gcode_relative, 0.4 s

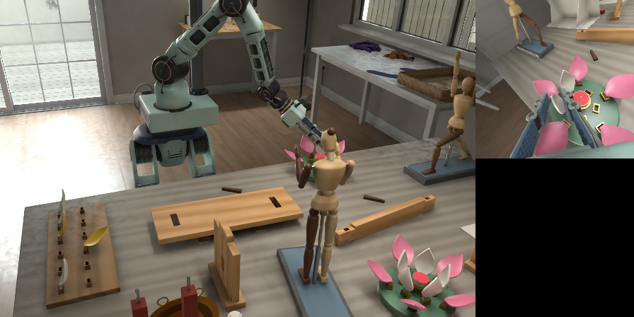R 336 498 106, 45 62 -64, 78 -62 -5, 30. Base. Camera 1578 -352 790, -82 33 -46, 37 93 2

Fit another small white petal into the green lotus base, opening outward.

G91 G1 X0.0 Y-0.1 Z10.9
